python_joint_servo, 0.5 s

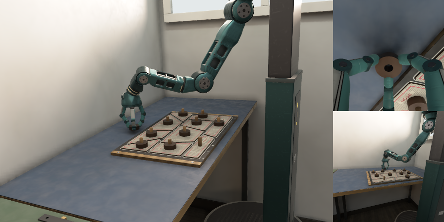R joints -41 25 84 -22 -75 -146, 480 296 851, 0 1 -100, -99 -11 0, 39, tips 0 -27 152, 24 14 152, -24 14 152. Torso joints 689. Base. Camera -350 1371 1287, 50 -82 -27, -86 -50 -6
arm.servo_j([-0.717, 0.443, 1.462, -0.386, -1.317, -2.549])
arm.gripper.move(0.039)
arm.move_thumb(0.000, -0.027, 0.152)
arm.move_index(0.024, 0.014, 0.152)
arm.move_middle(-0.024, 0.014, 0.152)
torso.move(0.689)
base.move(0.000, 0.000, 0.000)

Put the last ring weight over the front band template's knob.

arm.servo_j([-0.872, 0.416, 1.769, -0.418, -1.601, -2.610])
arm.gripper.move(0.024)
arm.move_thumb(0.000, -0.001, 0.139)
arm.move_index(-0.009, -0.005, 0.130)
arm.move_middle(0.008, -0.004, 0.131)
base.move(0.000, 0.000, -0.001)
